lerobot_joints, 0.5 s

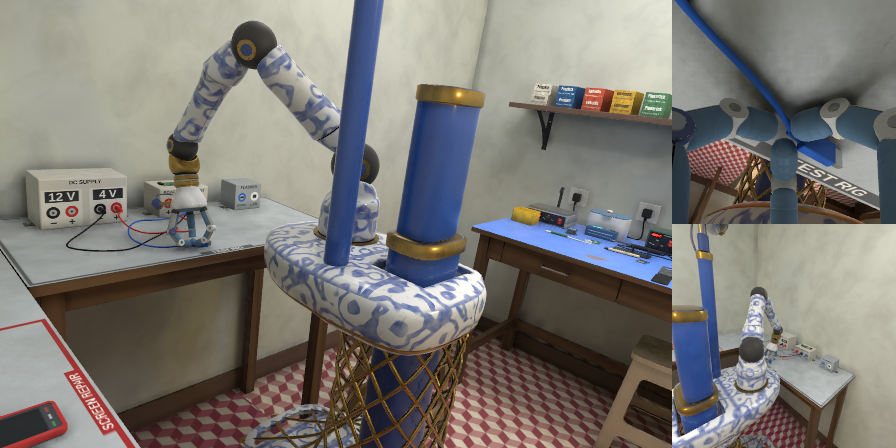R joints -55 41 -27 111 -144 -54 -87, 340 248 5, -32 2 -95, 3 -100 -3, 11, tips 0 -13 133, 12 7 133, -12 7 133. Torso joints 519. Base. Camera -668 797 417, 67 -69 -27, -69 -71 12
{"j1.pos": -55.2, "j2.pos": 41.3, "j3.pos": -26.7, "j4.pos": 110.8, "j5.pos": -144.4, "j6.pos": -53.6, "j7.pos": -87.2, "grip.pos": 8, "thumb_x.pos": 0.0, "thumb_y.pos": -13.1, "thumb_z.pos": 132.5, "index_x.pos": 11.7, "index_y.pos": 6.9, "index_z.pos": 132.7, "middle_x.pos": -11.8, "middle_y.pos": 6.8, "middle_z.pos": 132.6, "t1.pos": 518.6, "forward.pos": 0.0, "left.pos": 0.0, "turn_left.pos": 0.0}

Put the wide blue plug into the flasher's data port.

{"j1.pos": -55.0, "j2.pos": 41.5, "j3.pos": -26.5, "j4.pos": 110.6, "j5.pos": -144.2, "j6.pos": -53.9, "j7.pos": -87.3, "grip.pos": 0, "thumb_x.pos": 0.0, "thumb_y.pos": -5.7, "thumb_z.pos": 132.6, "index_x.pos": 8.7, "index_y.pos": 5.5, "index_z.pos": 132.9, "middle_x.pos": -8.3, "middle_y.pos": 4.6, "middle_z.pos": 132.3, "t1.pos": 518.7, "forward.pos": 0.1, "left.pos": 0.0, "turn_left.pos": 0.0}
